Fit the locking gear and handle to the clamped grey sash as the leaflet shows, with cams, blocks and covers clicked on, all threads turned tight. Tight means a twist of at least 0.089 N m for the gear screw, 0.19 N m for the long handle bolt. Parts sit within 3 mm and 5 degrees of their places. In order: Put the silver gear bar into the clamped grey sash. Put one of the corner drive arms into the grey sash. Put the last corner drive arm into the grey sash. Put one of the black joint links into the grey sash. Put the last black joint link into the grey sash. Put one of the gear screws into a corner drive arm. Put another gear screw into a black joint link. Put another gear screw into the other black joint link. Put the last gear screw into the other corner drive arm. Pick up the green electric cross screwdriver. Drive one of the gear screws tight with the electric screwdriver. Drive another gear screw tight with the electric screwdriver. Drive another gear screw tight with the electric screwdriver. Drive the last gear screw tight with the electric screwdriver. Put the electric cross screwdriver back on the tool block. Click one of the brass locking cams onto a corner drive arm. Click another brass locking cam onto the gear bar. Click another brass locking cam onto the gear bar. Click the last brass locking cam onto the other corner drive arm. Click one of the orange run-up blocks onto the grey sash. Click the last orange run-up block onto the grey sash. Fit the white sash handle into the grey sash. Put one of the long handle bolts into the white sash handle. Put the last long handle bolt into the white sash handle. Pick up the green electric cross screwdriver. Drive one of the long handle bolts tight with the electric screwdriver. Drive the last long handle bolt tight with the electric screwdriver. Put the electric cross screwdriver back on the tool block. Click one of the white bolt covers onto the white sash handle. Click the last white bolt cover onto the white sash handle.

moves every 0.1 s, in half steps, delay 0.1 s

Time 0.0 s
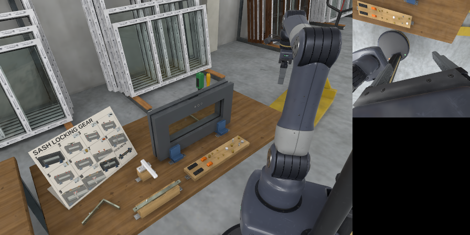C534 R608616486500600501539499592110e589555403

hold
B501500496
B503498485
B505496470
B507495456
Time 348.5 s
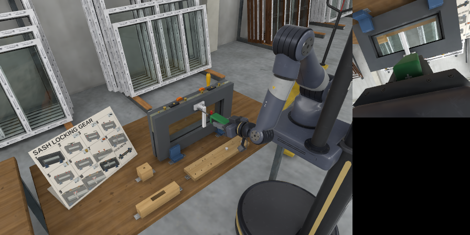C534 R539662469442528577420500440042e588562436

hold
hold
hold
hold
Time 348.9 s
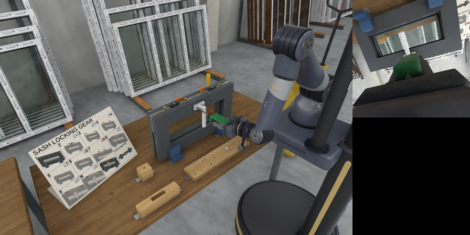C534 R539662469442528576420500439042e588562436

hold
R488500520
hold
R488500520
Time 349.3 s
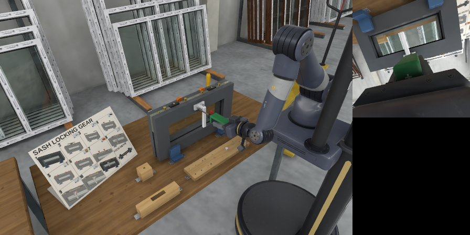C534 R539662469442528576420500439042e588562436

hold
R488500520
hold
R488500520
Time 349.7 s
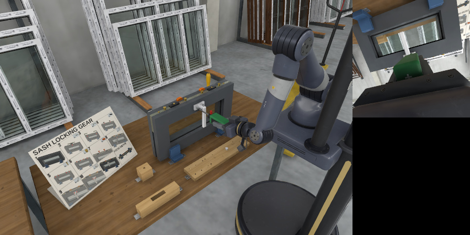C534 R539662470442528576420500439042e588562436

hold
hold
R488500520
hold
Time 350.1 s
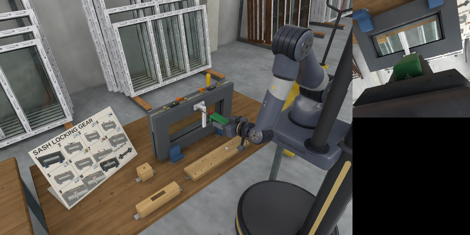C534 R539662470442528576420500439042e588562437

hold
hold
hold
hold
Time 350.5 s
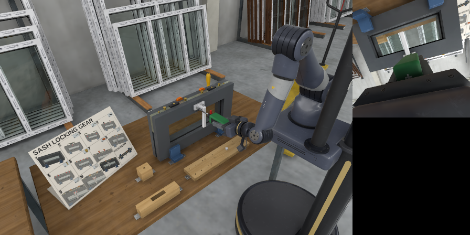C534 R539662470442528576421501439042e588562437

hold
hold
hold
hold
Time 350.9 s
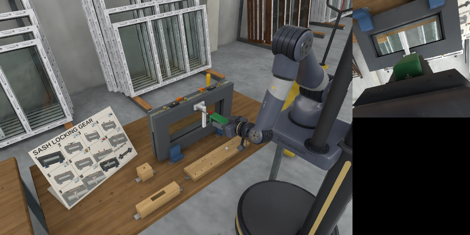C534 R539662470442527577421502439042e588562437

hold
R495498510499500503500
R499498503500500500500
R503500501502500499500
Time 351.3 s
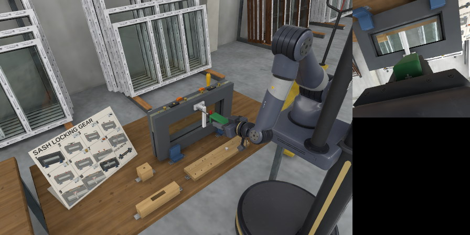C534 R539662470442528577421504439042e588562436

R504500499503500497500
R505498496504500494500
R511498489504500494500
R524498474504500494500
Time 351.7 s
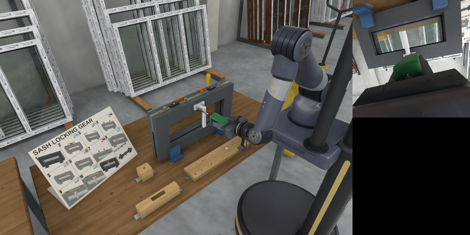C534 R540662469443527578421509439042e588563435

R532498462
R532498462500502500500
R530496471499506503500
R525494486493514509500
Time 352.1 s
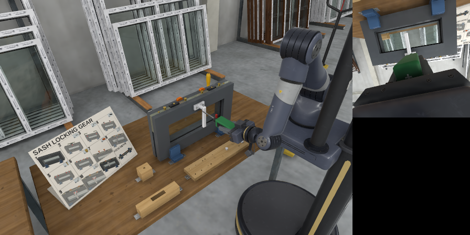C534 R547662461445527579420510441042e593563429

R520492501488520518500
R520488514486524520500
R528484523486526520500
R532478533485526521500
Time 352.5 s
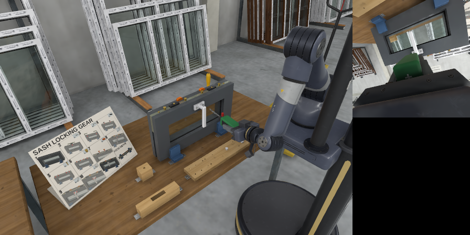C534 R552659463456529585411493456042e595561430

R535472540485526523500
R537470546485526523500
R537470550486526520500
R537468557486526520500
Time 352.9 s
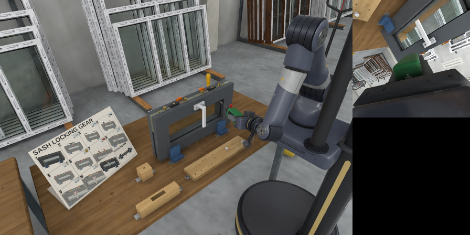C534 R559653472468533589407474476042e598553438

R535466562486526520500
R535464568485526521500
R532462571485526521500
R531462574486526520500
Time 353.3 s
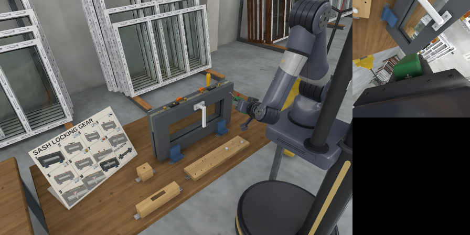C534 R566646487481540590410457499042e605544452

R527464575486526520500
R523466577487526522500
R519466578487526522500
R515468578486526520500
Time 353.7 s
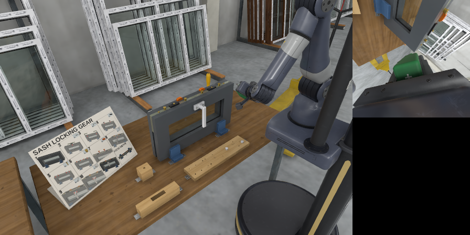C534 R571638504492547588420445522042e615536467

R511470579486526520500
R505472580486526520500
R499474580486526520500
R493478582486524520500
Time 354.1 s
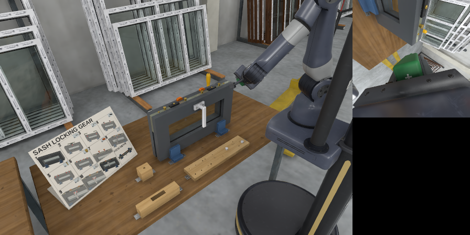C534 R572633522501557582436437544042e625533476

R489480588485524523500
R483482588487526522500
R477488586486526520500
R471494582486524520500
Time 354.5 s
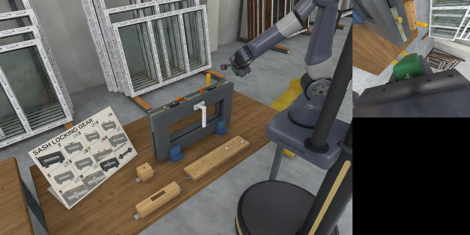C534 R569630541507566575457434562042e626533481

R468496579486524520500
R464502580485526521500
R461506582485526521500
R457512583487524522500
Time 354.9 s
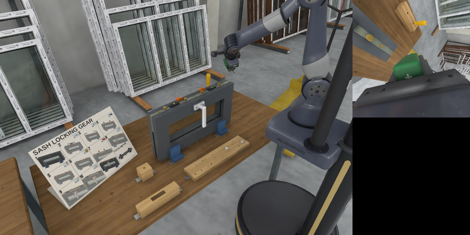C534 R562630559510576564481438576042e618536490

R454516582487524522500
R452520581486524520500
R451522579486524520500
R452526576486526520500
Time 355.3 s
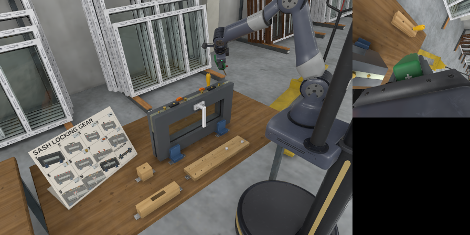C534 R551635578508584554506446584042e607543503

R455530571486526520500
R453536572487524522500
R452542576487524522500
R455544573486526520500
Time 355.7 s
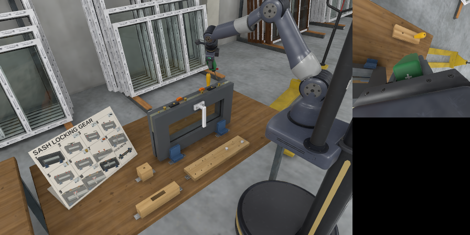C534 R541644594504590543531458585042e597556518

R456546570485526523500
R461544566485526523500
R468542562486526520500
R473540553486524520500
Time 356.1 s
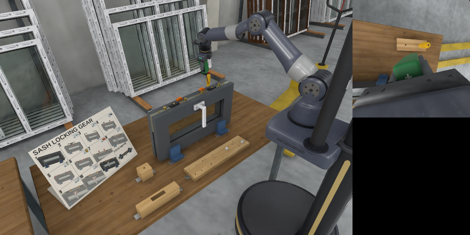C534 R532654610497595532553475581042e591574532

R479538547487526522500
R484532536487526522500
R489526526486524520500
R494516517489520517500
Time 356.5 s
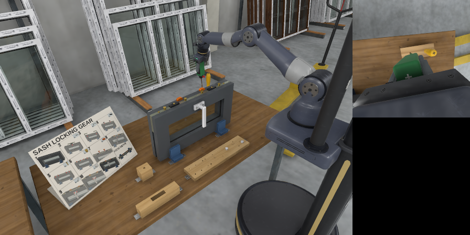C534 R528663618487597522571493570042e590588541

R497508508492514512500
R501500502496508506500
hold
hold
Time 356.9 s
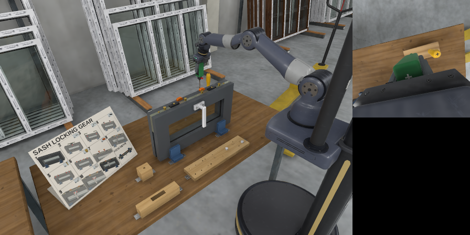C534 R528664620483597520576500565042e590590543

hold
hold
hold
R503496497
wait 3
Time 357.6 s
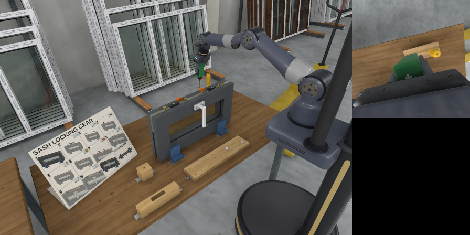C534 R528664619483597520576500565042e590590543

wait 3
R501516497
R503536497
R503538497
R502528499
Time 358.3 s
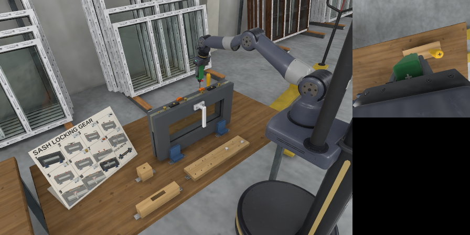C534 R528670619483597520576500565042e590592543

R501522497
R502516499
R504506499
hold
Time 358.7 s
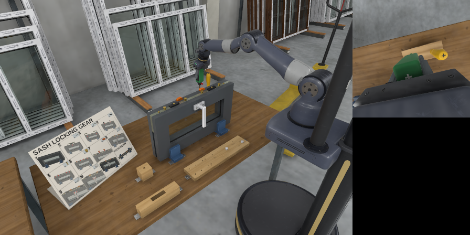C534 R528675619483597520576500565042e589594544

hold
R502496499
R502500499
R502516499
R501532497
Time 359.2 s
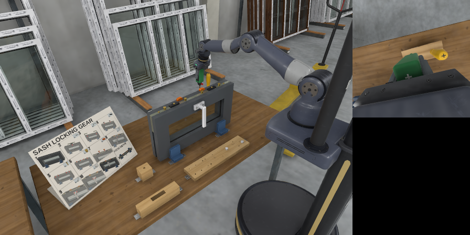C534 R528675619483597520576500565042e589595544

R501538497
R502532499
R502526499
R502518499
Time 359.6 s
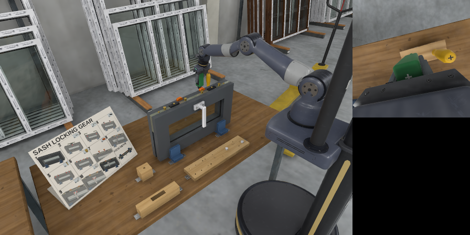C534 R528684619484597520576499565042e588599545

R502506499
R502500499
hold
hold
R502498499500500500518
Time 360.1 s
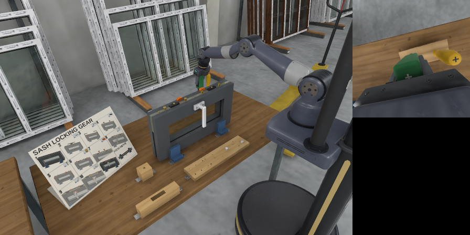C534 R528686619484597520576499565042e588600545

hold
hold
hold
hold
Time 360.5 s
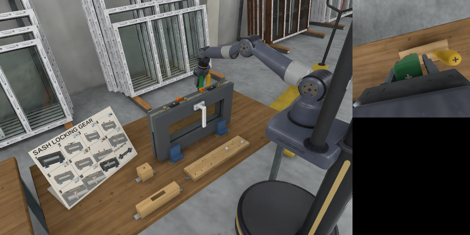C534 R528686619484597520576499565060e588600545

hold
R508468493
R512438487
R516416481
R520416479
